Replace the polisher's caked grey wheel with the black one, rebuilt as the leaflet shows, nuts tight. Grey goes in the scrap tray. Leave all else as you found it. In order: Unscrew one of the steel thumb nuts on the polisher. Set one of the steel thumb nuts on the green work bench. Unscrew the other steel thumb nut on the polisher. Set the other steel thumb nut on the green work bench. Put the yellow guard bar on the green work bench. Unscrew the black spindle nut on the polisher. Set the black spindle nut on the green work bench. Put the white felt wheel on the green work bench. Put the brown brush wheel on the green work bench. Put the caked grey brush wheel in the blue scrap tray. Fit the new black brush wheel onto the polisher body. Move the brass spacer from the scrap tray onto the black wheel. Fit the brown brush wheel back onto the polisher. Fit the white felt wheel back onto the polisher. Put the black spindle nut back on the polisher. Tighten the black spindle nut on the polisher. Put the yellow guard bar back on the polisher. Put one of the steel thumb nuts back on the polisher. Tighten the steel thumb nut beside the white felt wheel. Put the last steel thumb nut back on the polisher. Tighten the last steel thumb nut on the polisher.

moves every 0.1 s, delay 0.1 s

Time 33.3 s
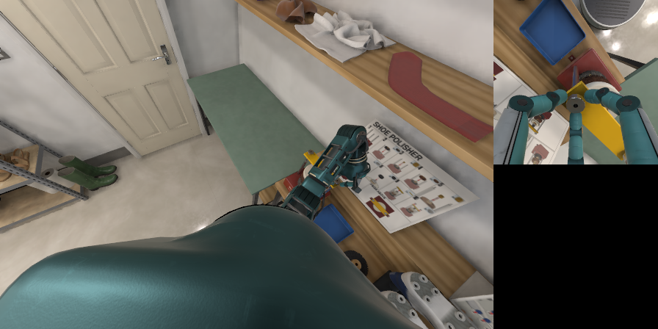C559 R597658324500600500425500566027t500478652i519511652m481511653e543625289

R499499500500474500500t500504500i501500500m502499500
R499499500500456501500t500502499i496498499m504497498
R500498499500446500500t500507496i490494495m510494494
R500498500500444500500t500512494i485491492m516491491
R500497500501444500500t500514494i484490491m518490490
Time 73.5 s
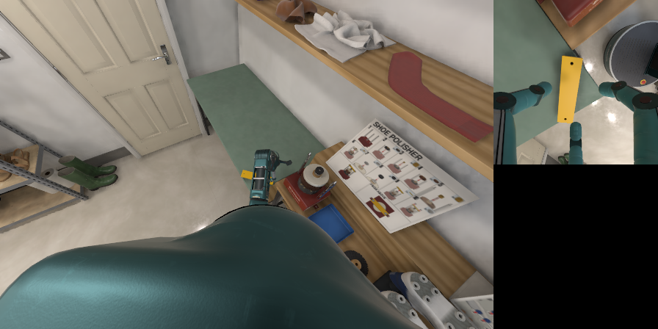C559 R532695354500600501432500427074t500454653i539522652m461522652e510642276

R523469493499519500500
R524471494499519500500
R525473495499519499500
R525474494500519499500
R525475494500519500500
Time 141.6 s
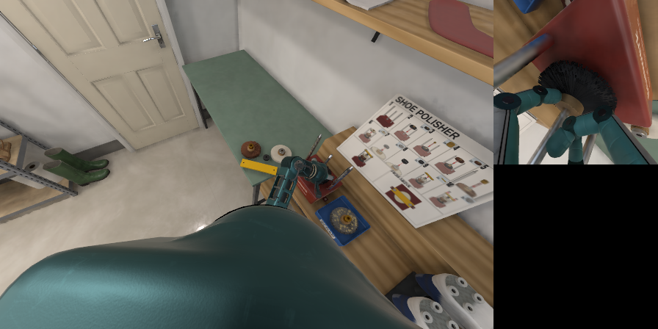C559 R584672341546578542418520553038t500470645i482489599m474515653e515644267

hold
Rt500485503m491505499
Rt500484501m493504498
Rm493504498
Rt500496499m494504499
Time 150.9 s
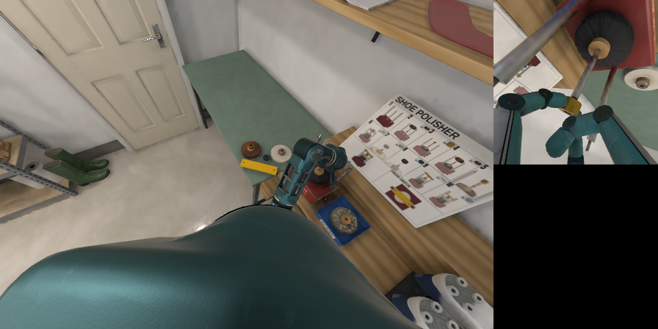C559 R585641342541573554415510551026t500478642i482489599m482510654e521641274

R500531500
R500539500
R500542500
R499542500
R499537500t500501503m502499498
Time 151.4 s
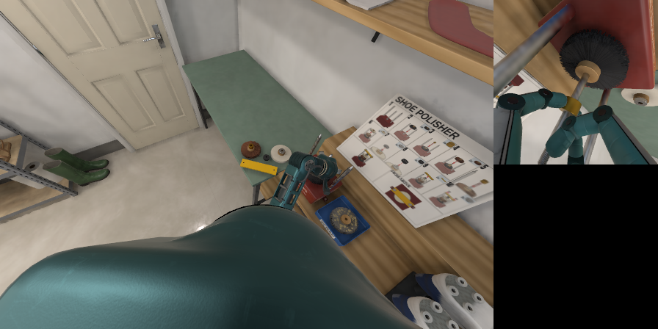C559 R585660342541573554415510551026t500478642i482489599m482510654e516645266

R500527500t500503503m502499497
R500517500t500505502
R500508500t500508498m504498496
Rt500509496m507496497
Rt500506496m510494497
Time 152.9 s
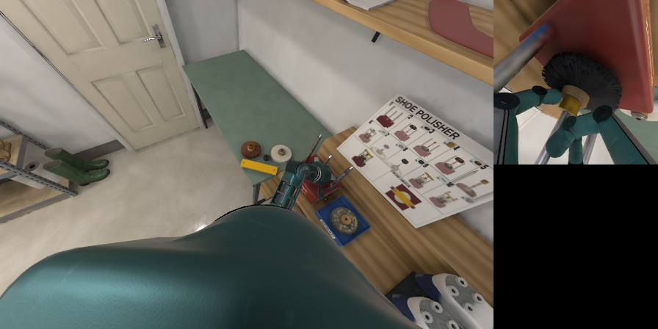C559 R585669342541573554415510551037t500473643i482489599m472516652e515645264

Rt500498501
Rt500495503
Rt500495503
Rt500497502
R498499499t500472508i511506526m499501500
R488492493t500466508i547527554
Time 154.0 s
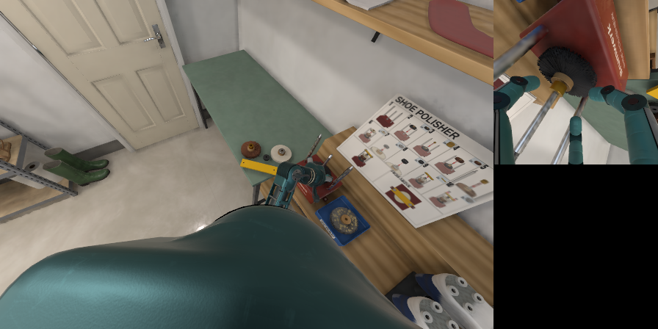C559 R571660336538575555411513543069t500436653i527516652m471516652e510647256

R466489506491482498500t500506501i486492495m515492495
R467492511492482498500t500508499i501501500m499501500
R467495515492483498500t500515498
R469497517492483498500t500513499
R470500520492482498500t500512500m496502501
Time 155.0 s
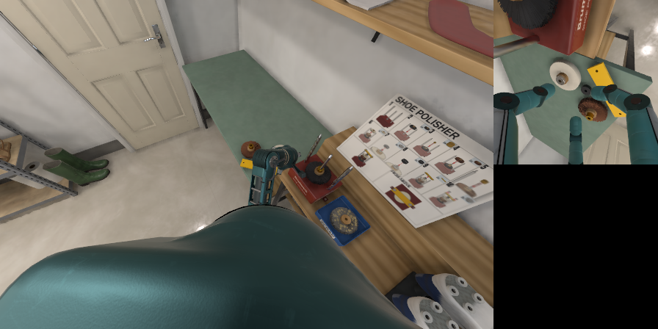C559 R539658352512588545405524478052t500463653i528516652m471517652e508645267

R480509527492483498500t500503500i501501500m499501500
R481509527492483498500t500508499i496498499m504498499
R482509528492483498500t500497502i511507504m488507504
R482509528493482498500
R482509528493482498500m493504502
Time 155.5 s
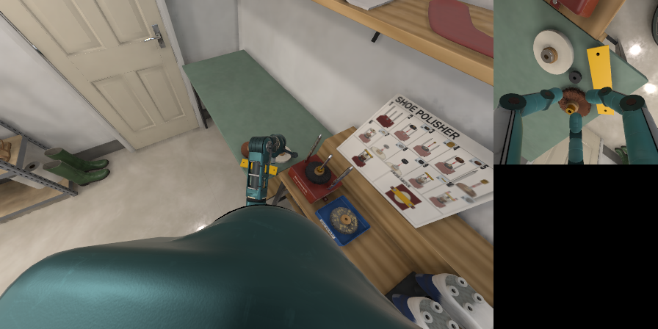C559 R528663366503594533418522447040t500470652i524514651m476514651e507641279

R482509527493483498500
R482508528492483498500t500499500
R481508527492483498500
R481508527492483498500
R481508526493483498500
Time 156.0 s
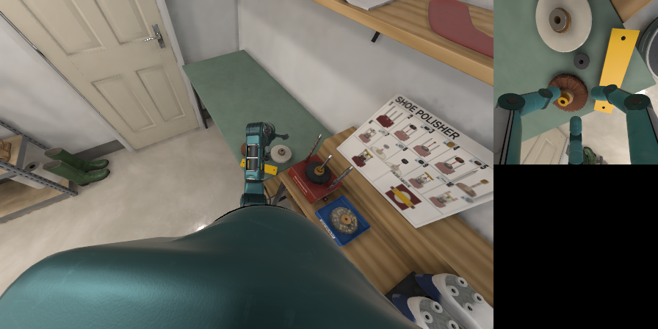C559 R519668380499598519440515421049t500467652i528516652m472516652e506633293

R480509525493483498500
R480511523493482498500
R482515521493483498500
R485518517493484498500
R491519510495488499500
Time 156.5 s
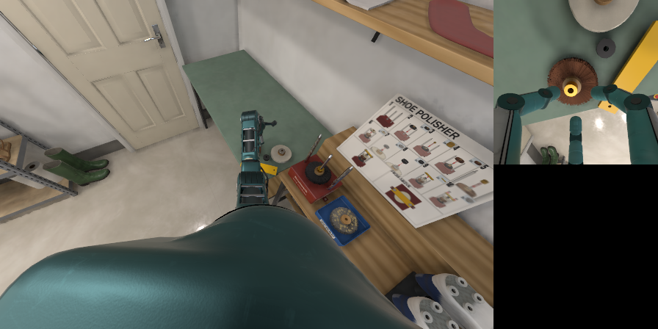C559 R509674391499600505468504405049t500467652i528516652m472516652e504621307

R496516504497492499500
R500510501
R500503500500499500500
hold
hold
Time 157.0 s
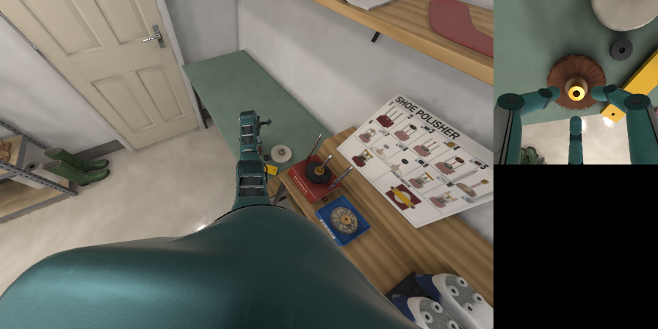C559 R507680393500600500477500403049t500467652i528516652m472516652e504618310

R501508500
R501517500
R501522500
R500521500
R500519500
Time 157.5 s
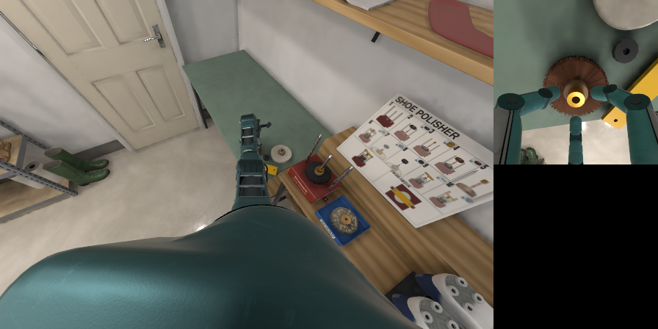C559 R507687393500600500477500403049t500467652i528516652m472516652e504616311

R500515500
R500508501
R500503500
hold
hold
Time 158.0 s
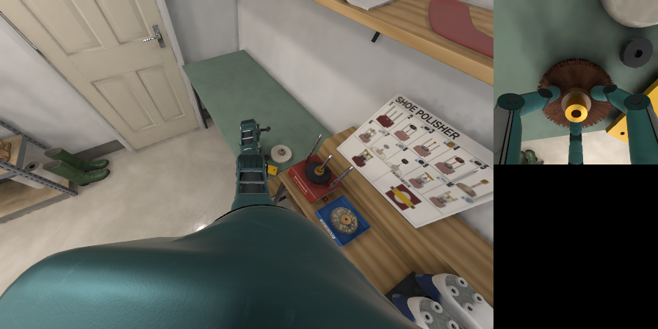C559 R508692393500600500477500403049t500467652i528516652m472516652e504614313

R500500500t500502500i498499500m502499500
Rt500504500i496498500m504498500
Rt500504500
Rt500504500i496498500m504498500
Rt500504500i496498500m504498500
Rt500504500i499499500m499500500
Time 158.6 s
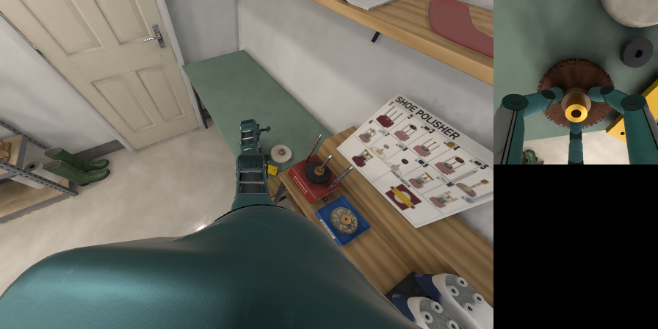C559 R508692393500600500477500403040t500472652i525514652m475514652e504614313

Rt500499500m501500500
Rt500505498i492496497m508495497
Rt500511496i485492494m516491494
Rm514492494
R500497500i486492494m514492494
R501485498500502500500t500510496
R502471495500505500500i486492494
R506458489500509500500i485491493m515492493
R511451484500512500500t500512495i483490492m517490492
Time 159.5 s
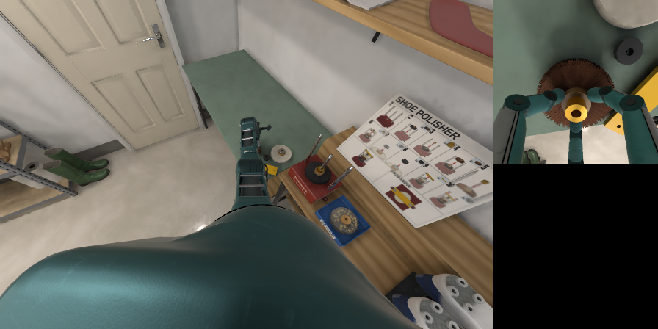C560 R508684391500600500473500404037t500474652i523513652m476514652e504620307

R518450482500513500500t500513494i482489491m519489491
R523452483499512500500i481489491
R526454484499512500500
R528455484499512500500t500513495
R530456483499512500500
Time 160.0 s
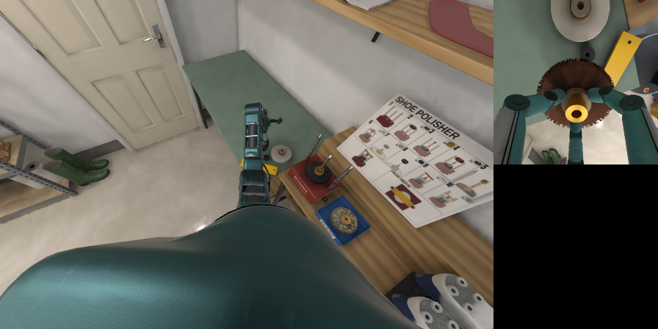C559 R518660383500600501453501412036t500475651i523513652m476514652e508623304

R532457483499511500500
R533458483499511500500
R534459483499510500500
R536460483499510500500
R537462483499510500500
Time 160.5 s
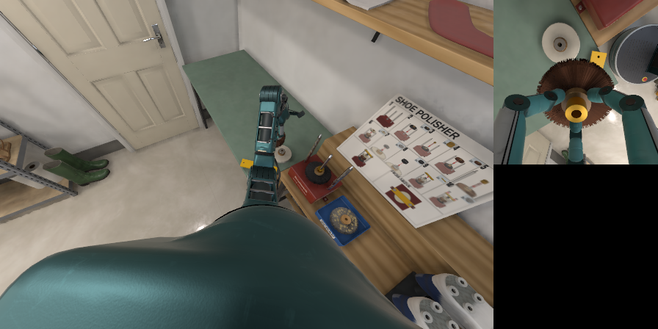C559 R535638374500600501437500423036t500474652i523513652m476514652e516619308

R538463482500510500500
R538464481500509500500
R539466480499508500500
R540467479499508500500
R541470477499508500500
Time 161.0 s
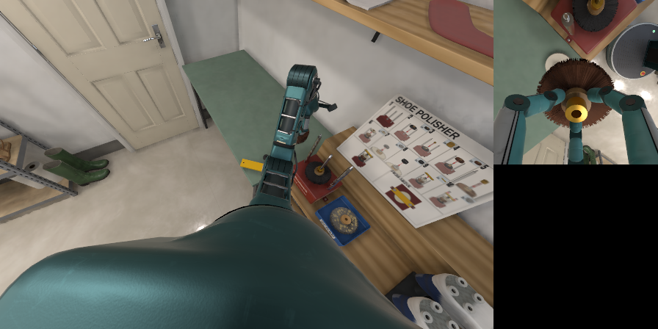C559 R555620364499600500425500434036t500474652i523513652m476514652e529611311

R541474476500508499500
R542479474500507499500
R543485473500507500500
R542498471499507500500
R538513472499506500500
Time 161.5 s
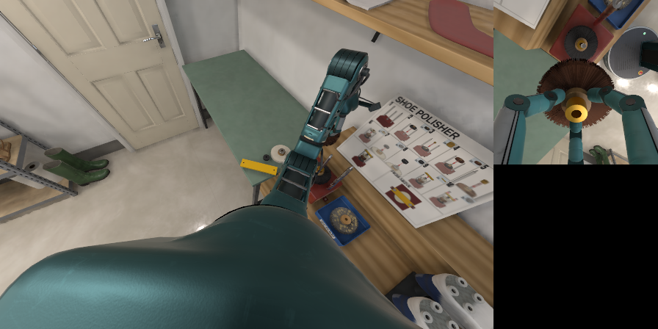C559 R577610351500600501417500445036t500474652i523513652m476514652e544606307

R527530478500505500500
R517539485500505500500
R507537493500504499500
R502527497500503499500
R499514500
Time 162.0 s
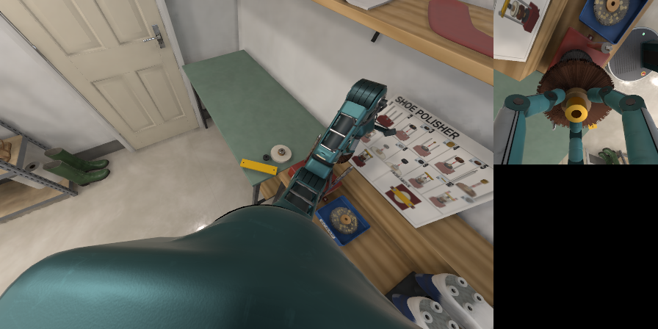C559 R587625343500600500412500452036t500474652i523513652m476514652e544616298

hold
hold
hold
R500504499
R500509498
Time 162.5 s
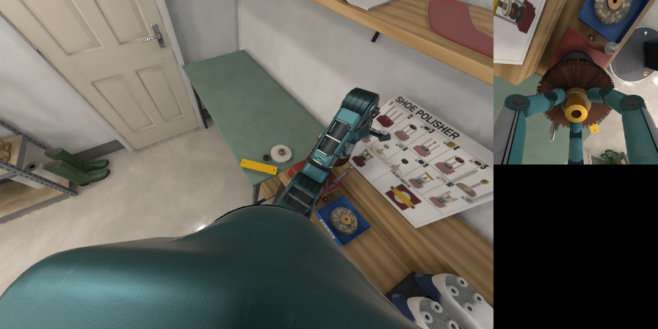C559 R587628343500600500412500453036t500474652i523513652m476514652e544618297

R500512498
R500512499
R500514500
R500515500
R500518499
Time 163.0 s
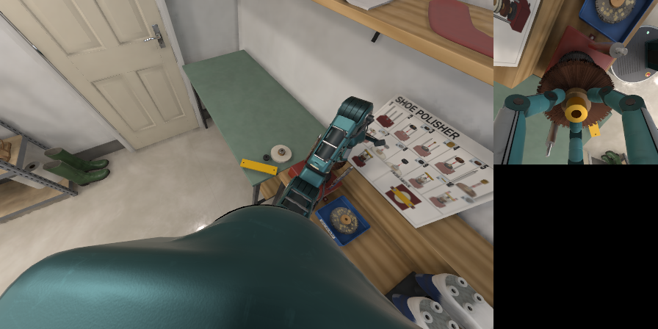C559 R587636342500600500412500453036t500474652i523513652m476514652e542621294

R501518499
R500521499
R500525499
R500531499i481490491m520490490
R500533499
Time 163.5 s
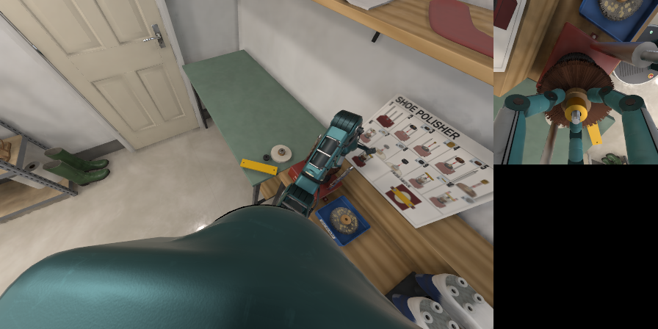C559 R587646342500600500412500453036t500474652i523513652m476514652e540625291

R500527499
R500517499
R501507499
hold
hold
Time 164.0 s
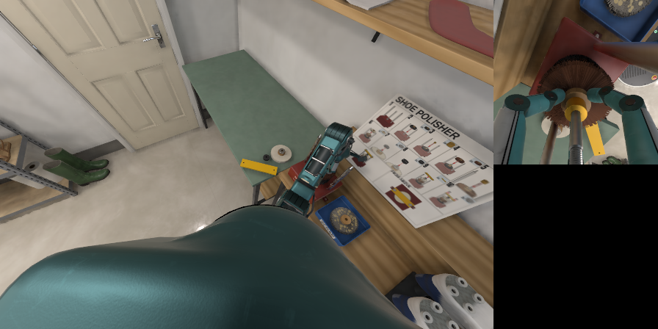C559 R587656342500600500412500453036t500474652i523513652m476514652e537629287

Rt500510497i486492494m515492494
Rt500503499i495497498m505497498
R500498499t500499500i501500500m499500500
R500495500i501501500
R500482500t500498500i502501500m499501500
R500467500t500498500i502501500m499501500
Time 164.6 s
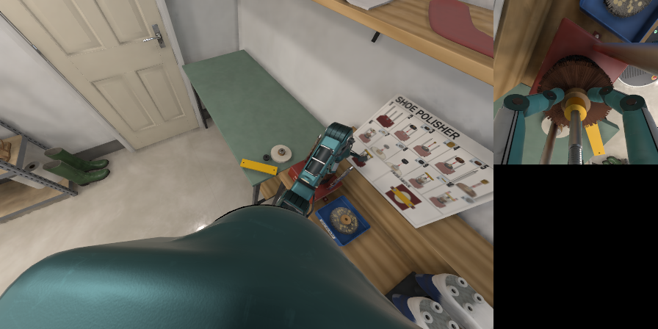C559 R587656342500600500412500453040t500473652i524514652m474515653e537629287

R500454500t500496500i504502500m497502500
R500448500t500496500
R499444503500497500500
R495445507500495501500t500498500
R485453518499493501500
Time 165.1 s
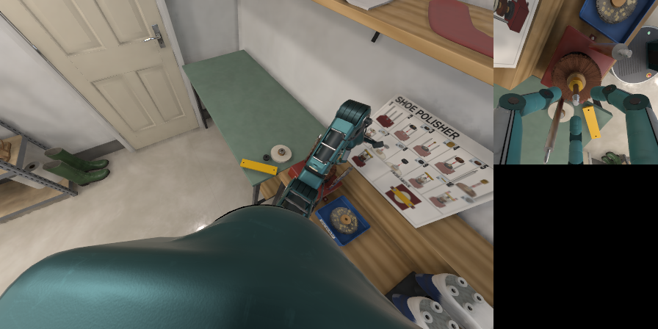C559 R587630343500600501413501451048t500468652i528516652m472516652e544617297

R477466528499492500500
R469486537500492500500i501500500
R465503541500492500500
R464517541500492500500
R466525538500492500500
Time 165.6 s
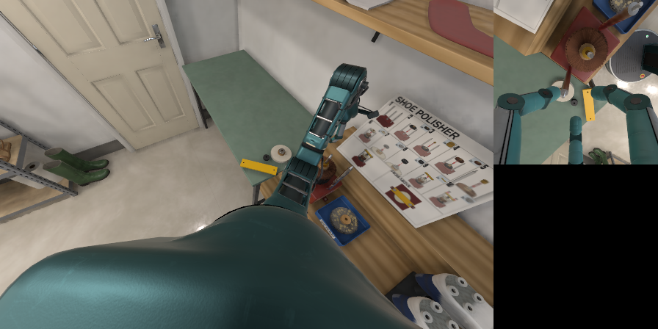C559 R575619357500600500420500440049t500467652i529517652m471516652e539610307

R469532535501492500500
R471536533501491500500
R474541531501491500500
R476544528501491500500
R480548523501492500500
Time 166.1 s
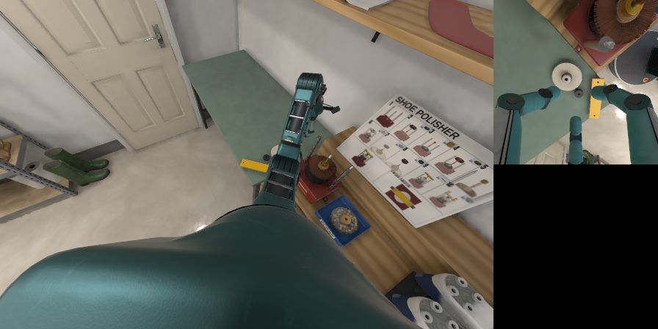C559 R558638377500600499431500428050t500467652i529517652m471516652e526613310

R484551520501492500500
R489554515501492500500
R493556510501491500500
R497556505501491500500
R500554502501492500500
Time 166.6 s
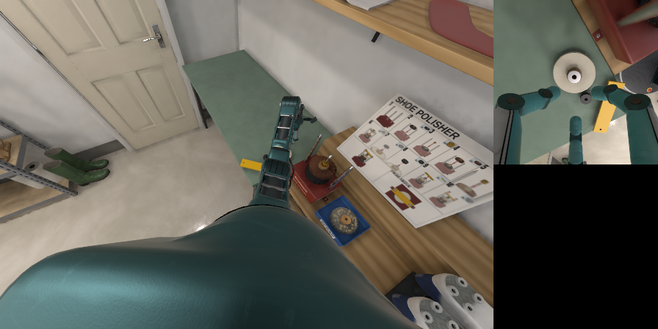C559 R551665385500600499443499418050t500467652i529517652m471517652e523617308

R502544500501494500500
R502531499501496500500
R502516500
hold
R500500500501500500500
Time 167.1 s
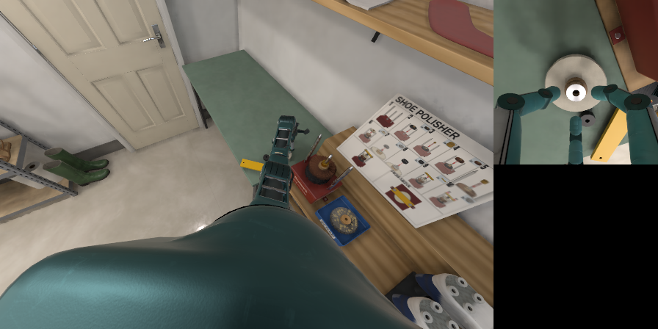C559 R551682385500600499450499414050t500467652i529517652m471516652e523617307

hold
hold
R501511500
R501521499
R500524499
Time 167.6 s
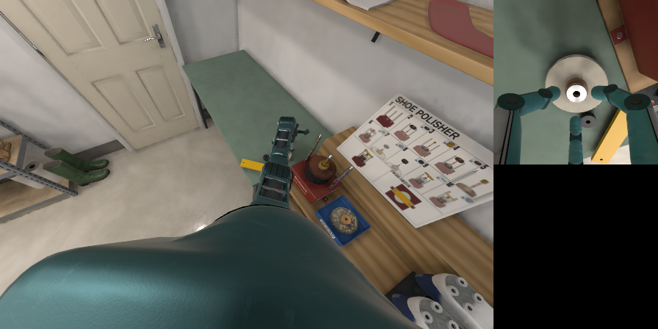C559 R551685385500600500450500414050t500467652i529517652m471517652e524617308

R500520500
R500513500
hold
hold
hold
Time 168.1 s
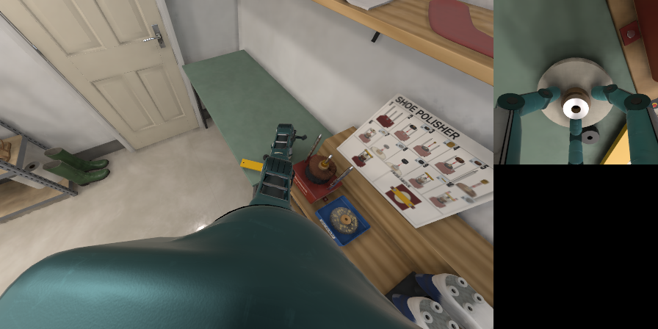C559 R551692385500600500450500414050t500467652i529517652m471516652e524615309

Rt500502500i498499500m502499500
Rt500504500i496498500m504498500
Rm504498500
Rt500504500i496498500m504498500
Rt500504500i496498500m504498500
Rt500504500i496498500m501500500
